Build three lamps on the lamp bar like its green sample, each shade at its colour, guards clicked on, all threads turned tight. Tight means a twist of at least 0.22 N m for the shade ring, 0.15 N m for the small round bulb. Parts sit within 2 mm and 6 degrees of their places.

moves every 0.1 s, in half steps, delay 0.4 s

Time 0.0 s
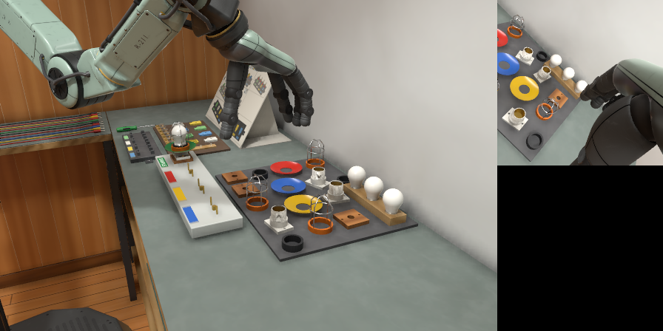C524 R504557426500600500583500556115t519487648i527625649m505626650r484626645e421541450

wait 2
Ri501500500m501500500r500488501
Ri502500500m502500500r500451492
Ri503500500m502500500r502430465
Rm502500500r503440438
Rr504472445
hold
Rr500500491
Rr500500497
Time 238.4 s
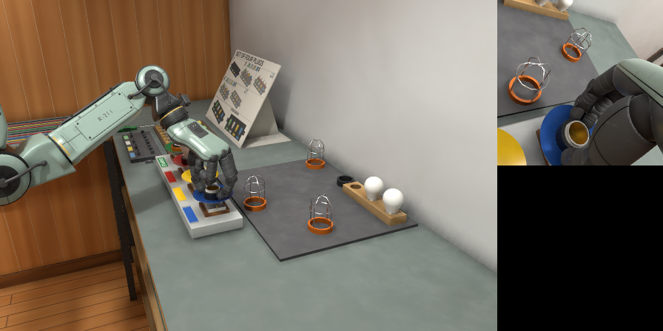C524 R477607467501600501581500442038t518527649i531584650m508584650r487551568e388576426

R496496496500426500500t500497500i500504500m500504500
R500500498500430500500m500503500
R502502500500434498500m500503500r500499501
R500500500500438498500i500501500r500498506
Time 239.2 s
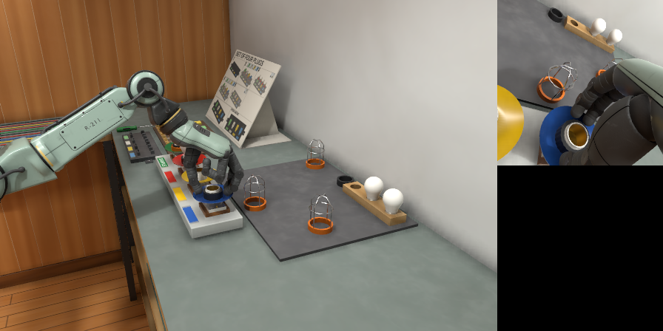C524 R477607467500600499599500512047t519523649i531588650m508589650r487550570e377576418

R500500500502440500500
R500500498502440500500r500500501
R500500498500436500500
R502500500500430500500
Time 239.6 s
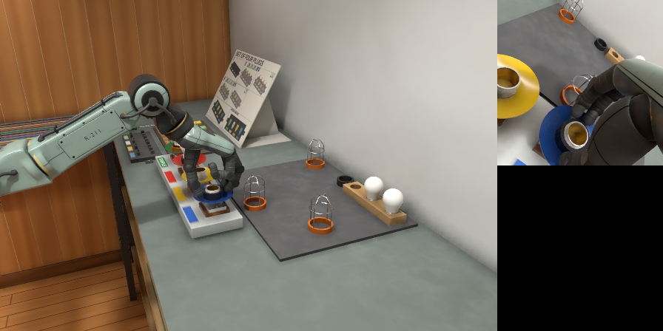C524 R477607467500600499584500555047t519523649i531589650m508590650r487548579e377576420

R502500500500426502500t500502500i500499500m500498500
R502502498498426502500t500505500i500495500m500495500
R502502498498430502500m500495500
R500502500500448502500t500505500i500495500m500495500
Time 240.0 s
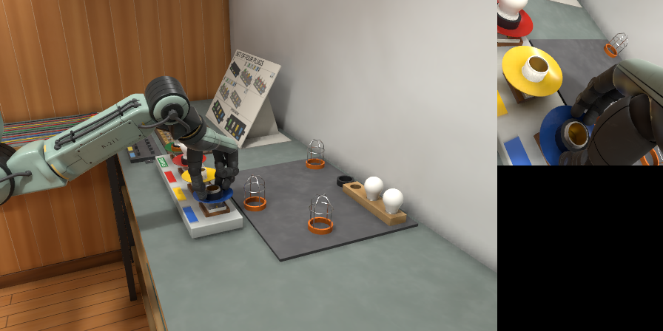C524 R477607467501600500547499588047t519523649i531589650m508590650r487548579e386577423

R500500500500470502500t500502500i499500500m500499500
R498502500500496502500t500507499i499498500m500498499r500501498
R498502500500522502500t501511498i499495499m500496498r500500496
R498502500500552502500t501510498i500495499
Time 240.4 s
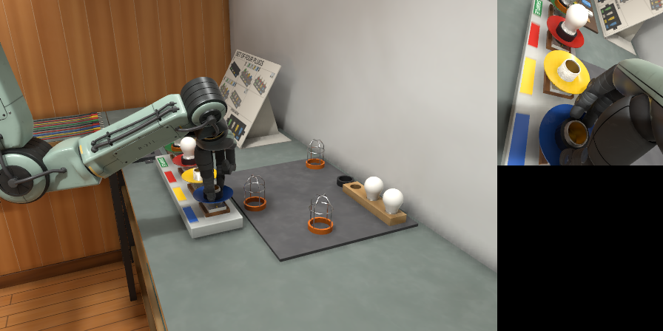C524 R478607467501600501497500600039t520527649i531585650m508584650r487548579e401575425

R498502500500576500500t501510498r500500496
R498500500500580500500t502510498i499495499m499496499r500500497
R498500502500574500500t502512498i499493499m499494499r500500497
R498500502500570498500r500501497
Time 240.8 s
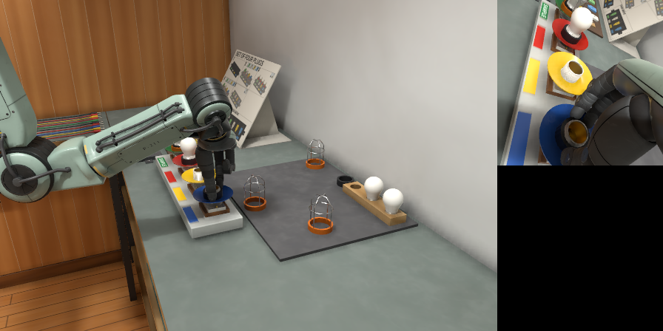C524 R477608467500600500515500599037t519528649i531585650m508584649r487548576e397576424

R500500502500568498500
R500500502500562498500r500501497
R500500502500560498500
R500500502500560498500t502511498i500495499m500496499r500501497
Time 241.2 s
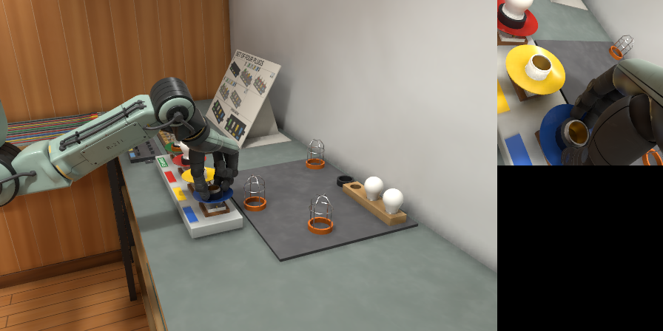C524 R477607467499600500566500575037t519528649i531584650m508583650r487549572e382577422

R500500502500558500500
R500500502500558500500t502510498r500502498
R500500504498558500500i499496499
R500500504498560500500t502509498m500497499
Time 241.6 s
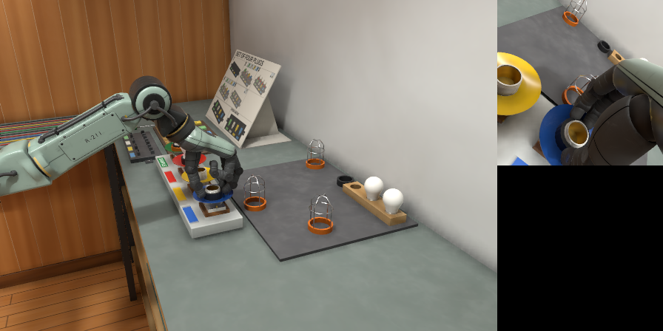C524 R477607466500600500595500533037t519528649i531584650m508583650r487550569e375576419

R502500504500564500500
R502500502500568500500t502511498i500495499m500496499
R502500504500572500500t502510498i500496499
R502500504498574500500t501504500i500498500m500499500
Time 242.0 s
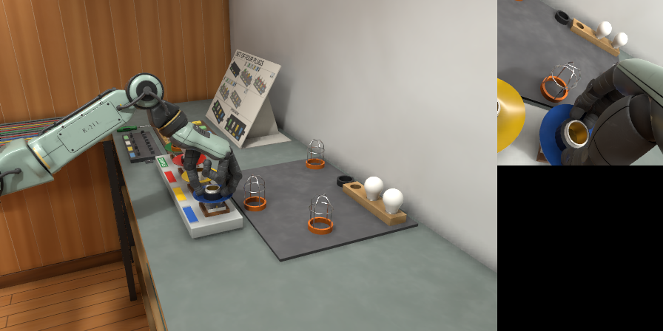C524 R477607467500600500600500494037t518528649i531584650m508583650r487552567e378576419

R502498504498572500500t501500500i500501500m500501500
R502496502500548500500t501499500
R502498502500518502500t501499500i500501500m500501500
Ri500501500m500501500
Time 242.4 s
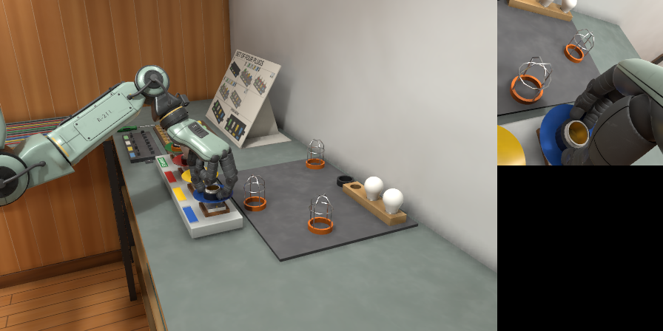C524 R477608467501600500579500439038t518527649i531584650m508584650r487552567e388577426

Rt500498500i500503500m500502500
Rt500496500i500504500m500504500
R500500500500492500500m500503500
R500498500500462500500t501498500m500502500r500498505
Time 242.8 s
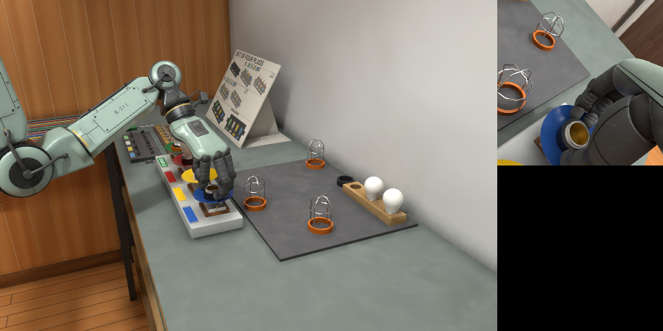C524 R477607467500600500569500428041t518525649i531585650m508586650r487552567e392576430

R498498500500430500500
R498498498500422500500r500498506
R498498496500428498500r500499504
R500500498500432498500r500499504
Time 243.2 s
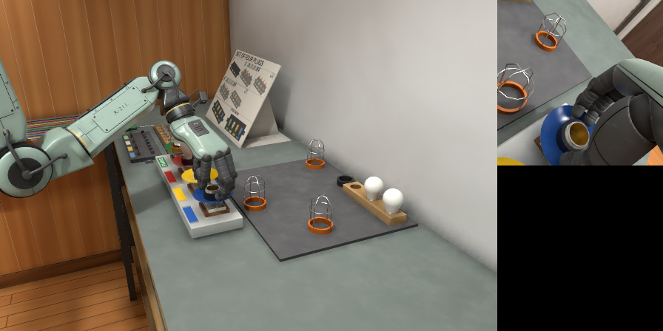C524 R477607467499600500582501443048t519522649i531589650m508589650r487550570e390576428

R500500500502434498500r500499504
R500500500502438498500r500500504
R498500498502440498500r500500503
R500500498502440498500r500500502
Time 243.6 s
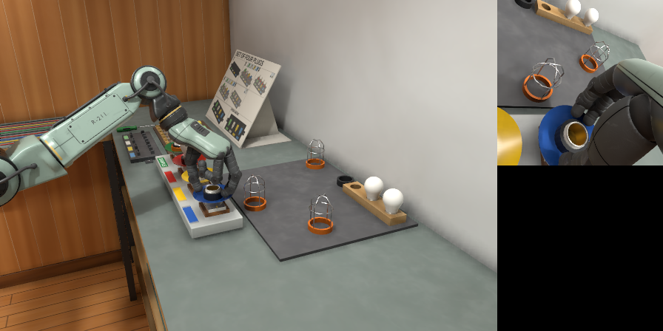C524 R477607467499600499599501488048t519522649i531589650m508589650r487549575e380577420

R502500498500440500500
R502500500500442500500
R500500500500440500500
R500500498500440500500
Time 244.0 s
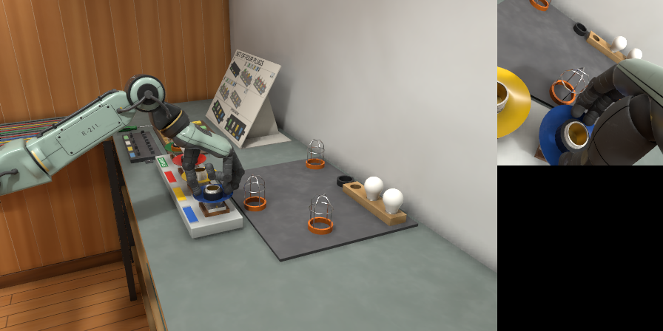C524 R477607467500600500594500534048t519522649i531589650m508589650r487548579e376576419

R500500498500436500500
R502500500500428502500
R502500500500426502500t500502500i500498500m500498500
R502502498500426502500t500505500i500495500m500495500
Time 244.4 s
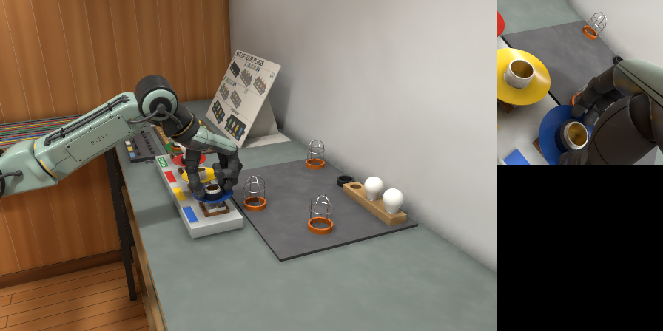C524 R477607467501600500569500572048t519522649i531589650m508589650r487548579e380577422

R500504498500430502500m500495500
R500504500500448502500t500505500i500495500m500495500
R500504500500468502500t500501500i500499500m500499500
R500502500498486502500t500505499i499497499m500498499r500500499
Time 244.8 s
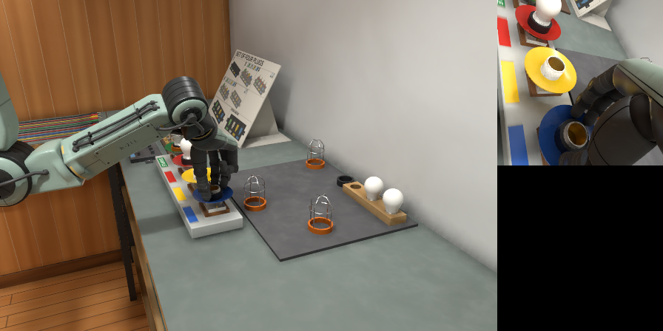C524 R477607467501600500521500598044t519524649i531587650m508587650r487548579e395576424

Rt500509498i499495499m500497498r500500496
Rt500511498i499494499m500495498
Rr500500496
R500502500500502500500t501514497i499492498m500493498r500500497
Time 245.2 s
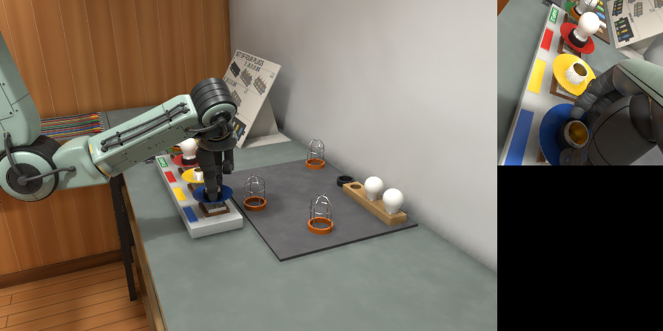C524 R477608467501600500493500600038t520527649i531585650m508584650r487548579e403575425

R500502500500512500500t501518496i499489498m500491498r500500497
R498502500500526500500t501519496r500501497
R498502500500552500500i499489498r500501497
R498502500500574500500t502520495r500501497
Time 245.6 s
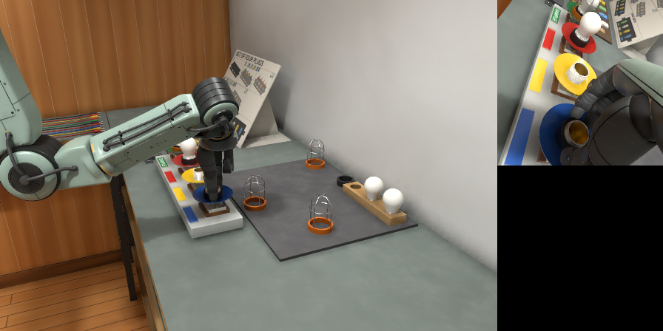C524 R477608467500600500494500600036t520528648i531584650m508583649r487548574e403575425

R498502500500580500500r500501497
R498502500500576498500t503520495m500491497
R498502500500570498500
R498502500500566498500r500502499
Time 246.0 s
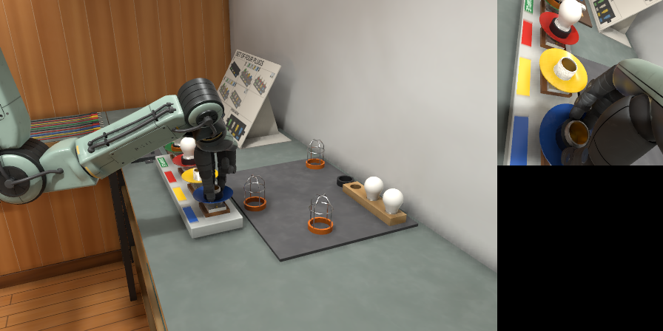C524 R477608467500600500530500595035t518528648i531583650m508582650r487549570e393576424

R498502502500564498500
R500502502500560498500
R500502502500554500500
R500502502500550500500
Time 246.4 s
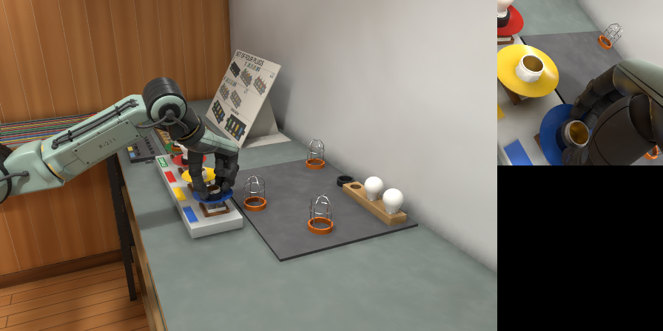C524 R477608467500600500575500566035t518529648i531583650m508582649r487551568e379577421

R500502502500548500500
R500502502500550500500
R500502502500550500500
R500502502500550500500t505520495
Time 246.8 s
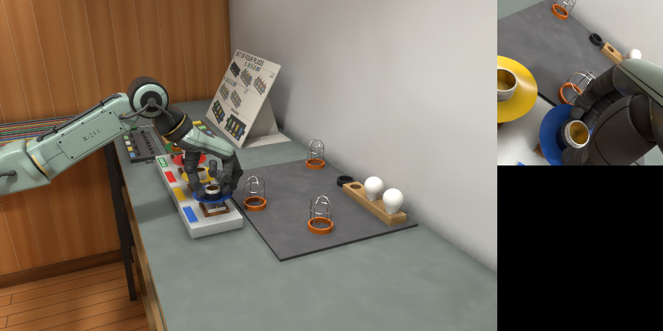C524 R477608467500600500595500530035t518528648i531583650m508582649r487552568e375576419

R500502502498550500500
R500502502498550500500
R500502500500550500500t509520496
R500502500500550502500
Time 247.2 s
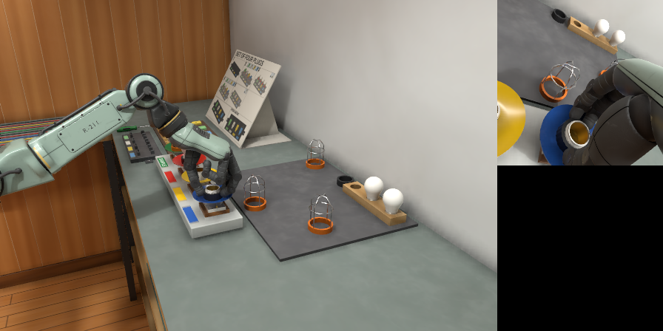C524 R477608467500600501600500493035t516529648i531583650m508583650r487552568e378576419

R500500502500550502500t512520496
R502500504500544500500
R502500504500530500500t515519496i497490497m499491497
R502500504500522502500
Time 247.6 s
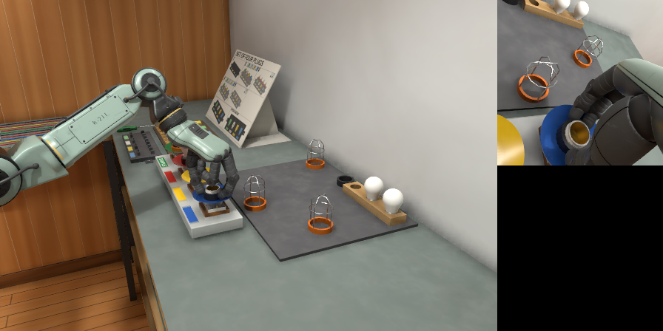C524 R477608467500600500591500458034t513529648i532582650m509583650r487552568e384577423

R502500504498520502500t518519496
R504500504500518500500
R504500504500518500500
R500500502500496500500
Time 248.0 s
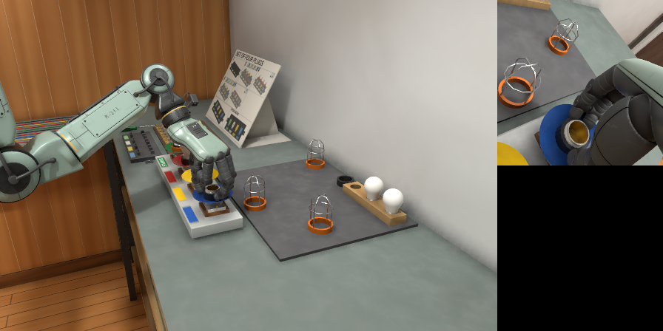C524 R477608467500600500578500438033t511530648i532583650m508582649r487552568e389576427

hold
R502500502500498500500i497488497
hold
hold
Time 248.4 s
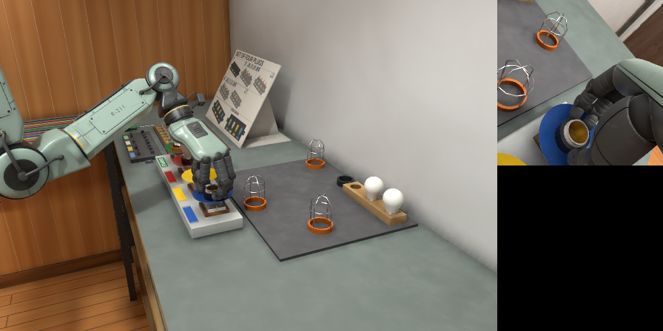C524 R476608466500600500576500435033t513530648i532584650m507581649r487552568e390576428

R502498502t511512498i498492498m500496498
R502496502t502502500i500499500m500499500
R502494502t500499500i500501500m500501500
hold
R502496502t501499500i500501500m500501500
Ri500501500m500501500
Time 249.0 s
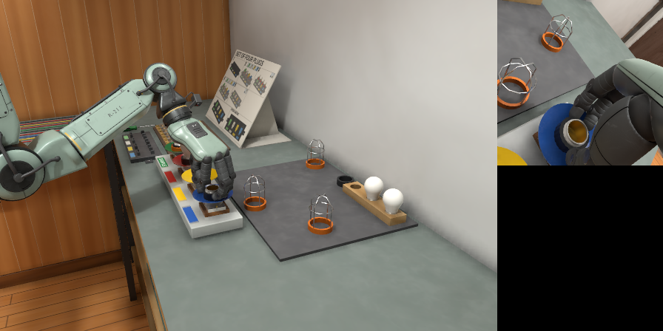C524 R476608466500600500576500436034t513530648i532584650m507581649r487552568e390576428

R500498502t501496500i500504500m500504500
Rt504494500i499506500m500508500r500498505
R500500500t506494501i499504500m500508500r500497508
Rt505497501i499501500m501504500r500497508
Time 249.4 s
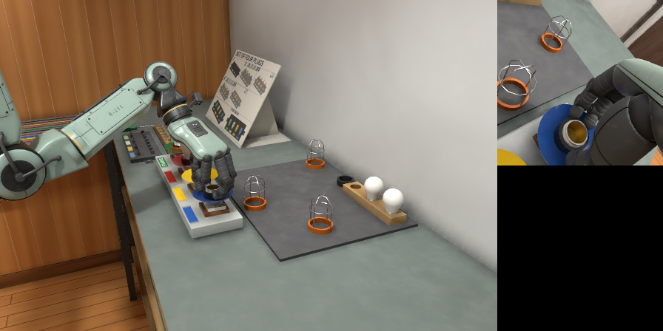C524 R477607467500600500576500435038t512527648i532586650m507583650r487552568e390576428

R500496500i499500500r500499506
R502480500t502500500r500499504
R512466505500496500500r500500503
R539464519500492502500
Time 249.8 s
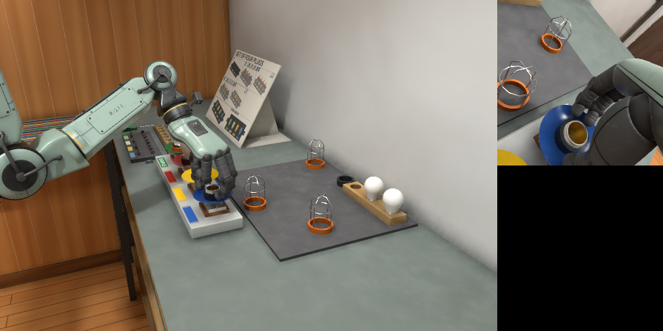C524 R477607467500600500576500435051t518521649i531591650m508591650r487549575e390576428

R566470532500490502500
R589482544500486500500
R603492553500480500500
R609496555500478498500
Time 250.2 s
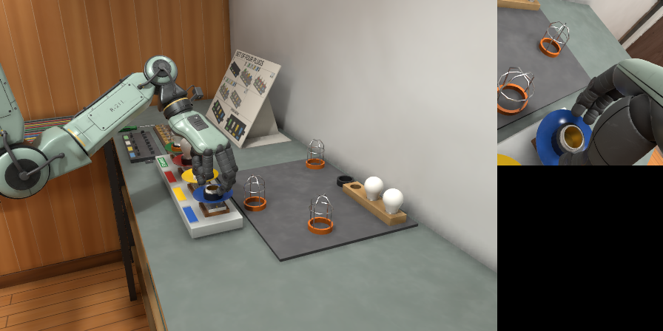C524 R479602468500600500577500436050t519521649i530591650m508591650r487548579e394576432

R609496555500478498500
R609496553502478498500
R609496553502478498500
R611498555502478496500
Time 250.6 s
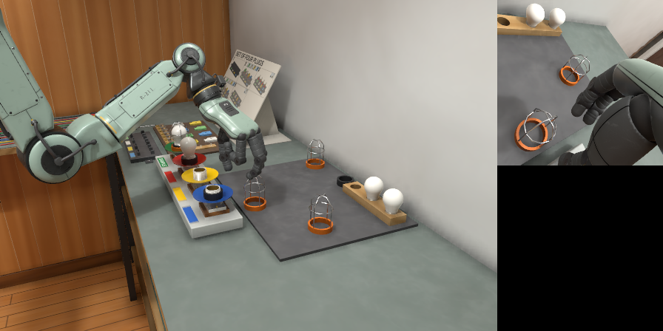C524 R499599478499600500584501446050t519521649i530591650m509591650r487549579e410571443

R607496555502478496500
R599496548502480496500
R593496546502482496500
R582498541502486498500
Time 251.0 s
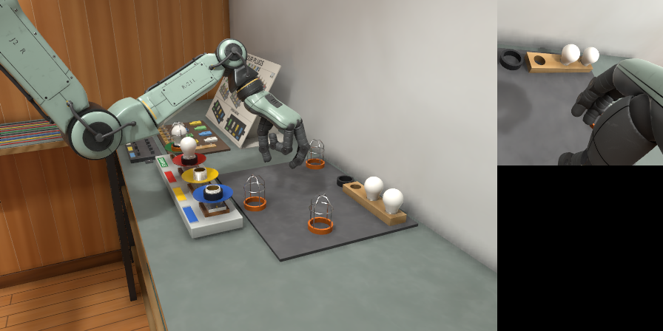C524 R523598489498600499592501461050t520521649i530591650m509591650r487549579e428562452

R570498537502488498500
R564498532502490496500
R556498528502494496500
R546500525
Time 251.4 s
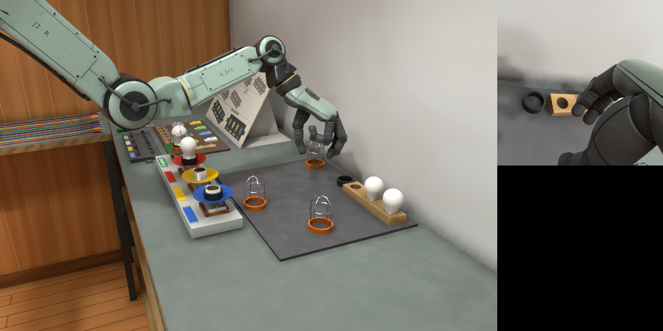C524 R545597500499600499597501474050t520521649i530591650m509591650r487549579e444548460

R529500516500498498500
R512500507
hold
hold
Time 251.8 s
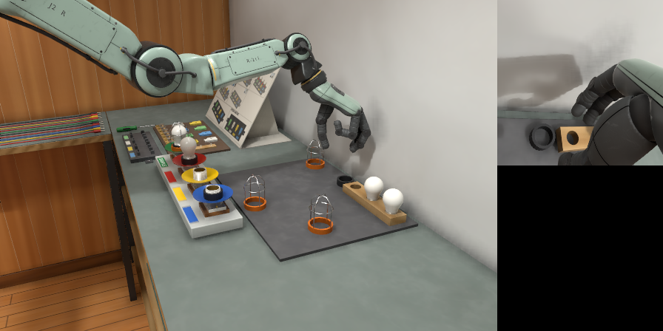C524 R558597506499600500598501480050t520521649i530591650m509591650r487549579e455534465

hold
R500506500
R500520500e500520498
R500534500e500538498
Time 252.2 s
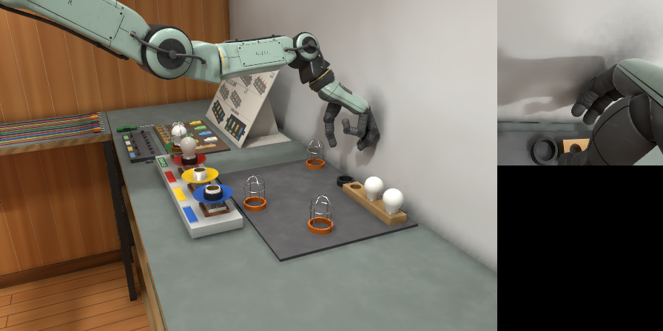C524 R561597508500600499598500481050t520521649i530591650m509591650r487549579e457532466

R500548500e500546500
R502552500e500542500
R500552500e500542500
R500544500e500544498
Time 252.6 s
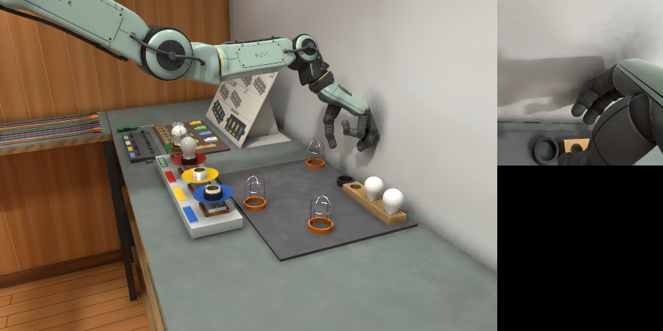C524 R561600508500600500598500481050t520521649i530591650m509591650r487549579e457536466

R500540500e498546498
R500534500e498546498
R500520500e498534498
hold
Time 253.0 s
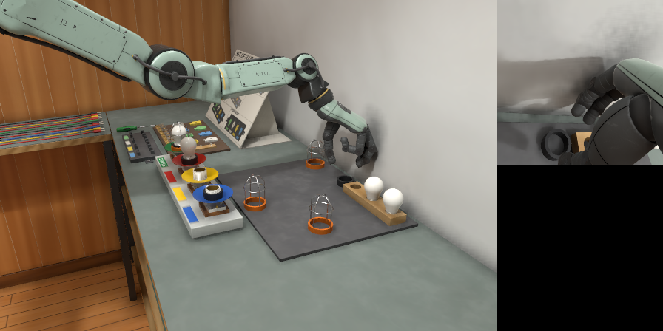C524 R561611508500600500598500481050t520521649i530591650m509591650r487549579e457545466

hold
hold
hold
hold
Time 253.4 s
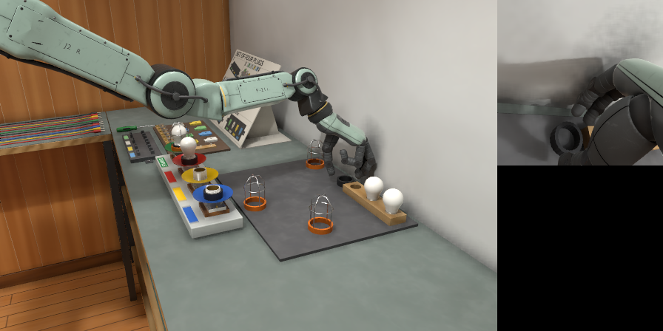C524 R561617508500600500598500481050t520521649i530591650m509591650r487549579e457552466

R500510500500496500500
R500520500502490500500
R500524498502492500500
R502522500500496500500t500502500i500498500m500499500
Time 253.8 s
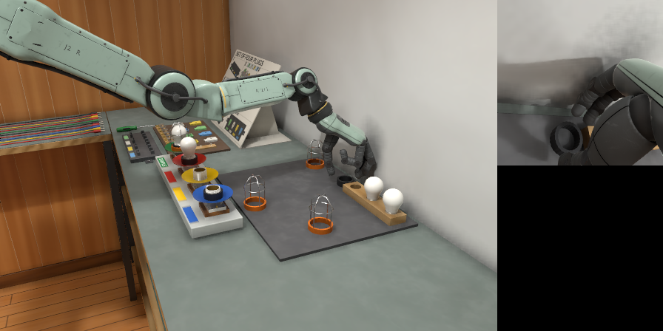C524 R561617508500600500598500481050t520521649i530591650m509591650r487549579e457552466

R502516502t500505500i500495500m500495500
R500510502t500508500m500492500
Rt500504500i500495500m500495500
Rt500504500i500495500m500495500
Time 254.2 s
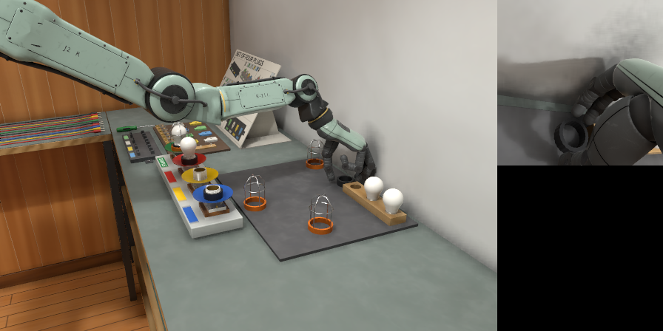C524 R561622508500600500599500486050t520522649i530590650m508591650r487549579e457552465

Rt500499500i500495500m499500500
Rt500504499i500499499m500498499
Rt501509498i500498499m500497499r500500497
Rt501514497i499496499m500494498r500500496
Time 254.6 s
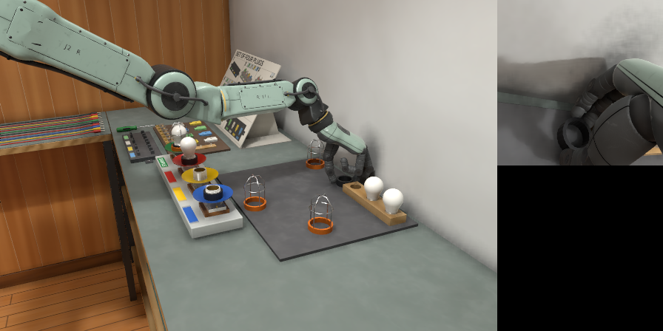C524 R561623508500600500599500486039t520526649i531584650m508584650r487549579e457551465

hold
R500492500i499494499r500500497e498494498
R500474500r500500497e498478498
R500456500r500500497e498466498
R500452500r500501497e498464498
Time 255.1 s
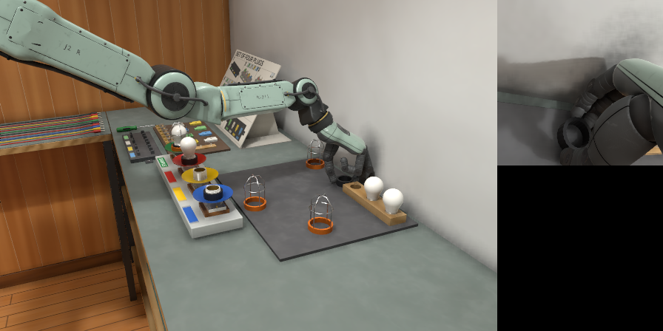C524 R561623508500600500599500486037t520528648i531584650m508584649r487549576e457552465

R498458498r500501497e498466498
R500462500e498464498
R500468500r500501497e500462500
R500478500e502458500
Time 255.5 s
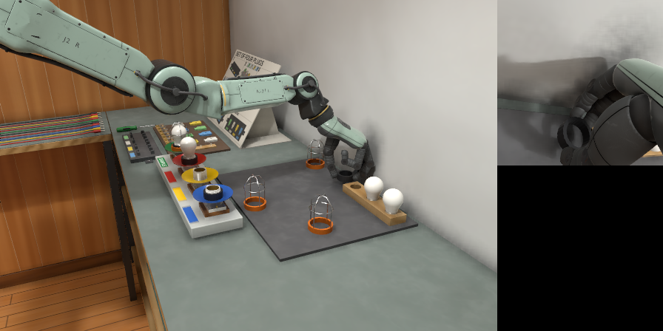C524 R561616508500600500599500486036t520528648i530584650m508584649r487549573e457546465

hold
Rr499501498
hold
hold
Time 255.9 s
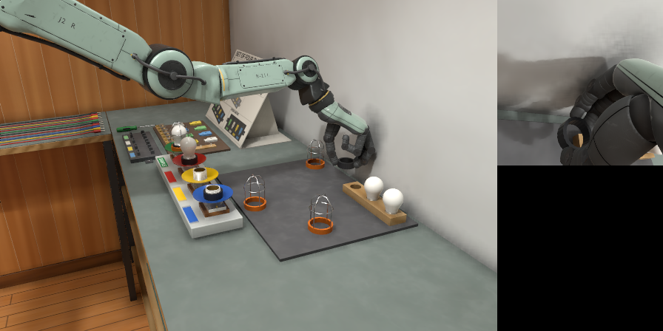C524 R561608508500600500599500486036t520528648i530584650m508584649r487550569e457538465

hold
R484496497500494500500
R466494494500488500500
R454494491500482500500
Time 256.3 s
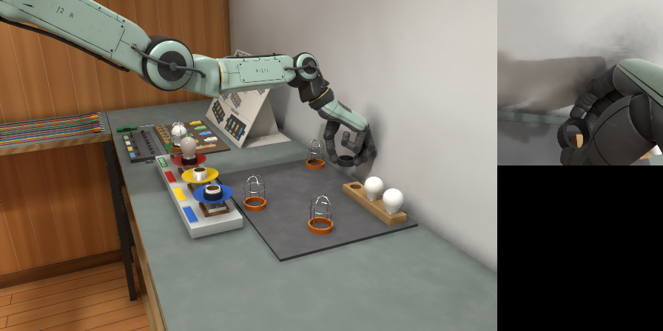C524 R561608508500600500599500486036t520528648i530584650m508584649r486551567e457537465

R450492493500476500500
R448494491500472500500
R444494490500468500500
R433492488500458502500
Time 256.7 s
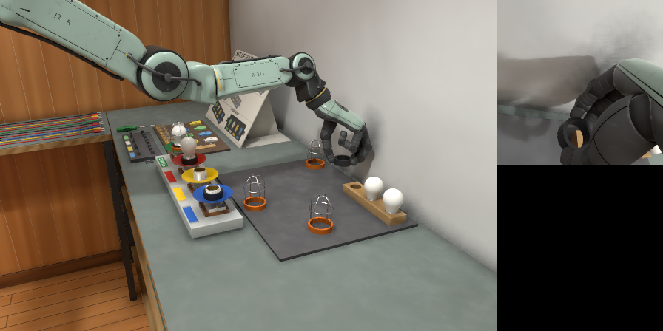C524 R556607507500600500600500492036t520528648i530584650m508584649r486551567e450547461

R423488487500448502500
R417488485500440502500
R415488485500438502500
R413488484502438502500
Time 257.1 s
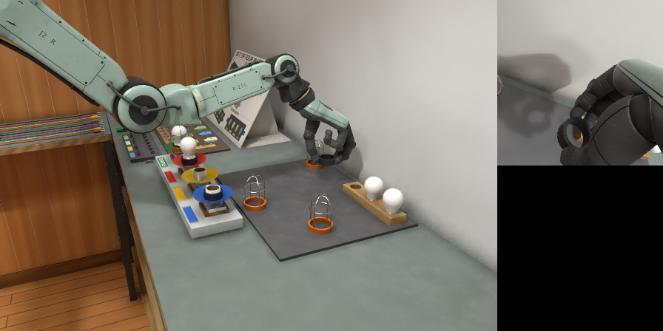C524 R542605505501600500598499520036t520528648i530584650m508584649r486551567e439560453

R413488484502438502500
R413488484500438502500
R415488485500438502500
R413488484500436504500
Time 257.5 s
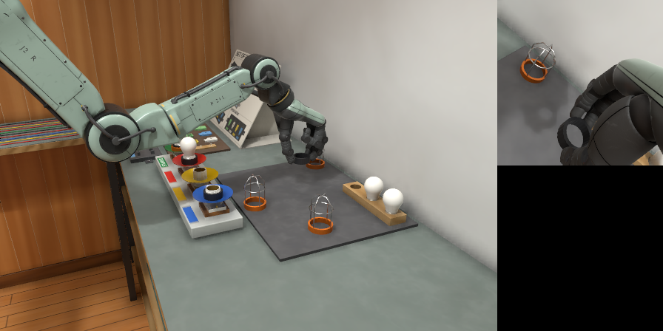C524 R524603502501600500580499561036t520528648i530584650m508584649r486551567e428569444

R413488484498436504500
R413488486500438502500
R413488486500438504500
R413488484498438504500
